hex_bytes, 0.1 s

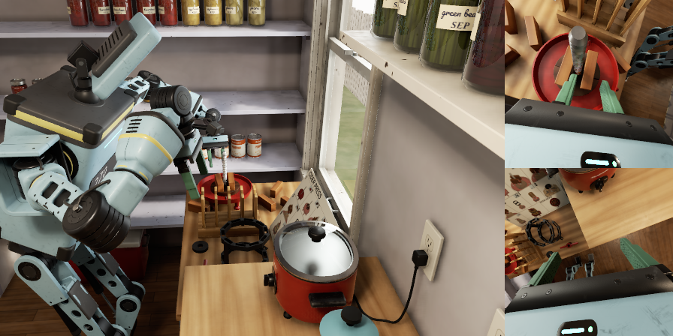R -125 514 924, 26 97 -2, -8 0 -100, 110. L -143 846 1674, 14 82 -56, -97 0 -23, 44. Base. Camera 1004, 0 46 89, 100 -1 0

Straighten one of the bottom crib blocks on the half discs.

8008008008008008000007FD7FF80E80080080099B800800800
